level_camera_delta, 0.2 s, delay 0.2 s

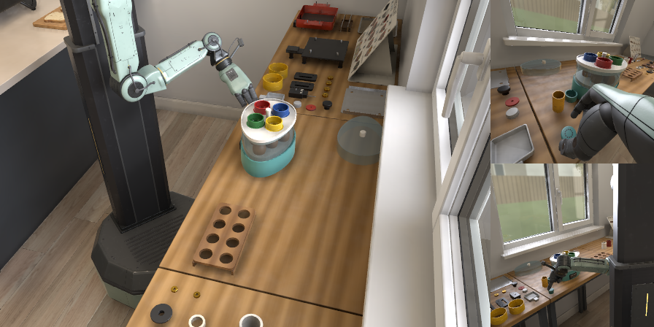R 20 899 1481, 43 89 15, 33 0 -94, 31, tips 20 21 149, 20 91 150, 8 52 90, -13 48 80. Base. Camera 957, -1 63 78, 100 1 0

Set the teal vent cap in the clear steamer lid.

R500518500500500500499t500500500i500500500m500500500r500500500 B500500500
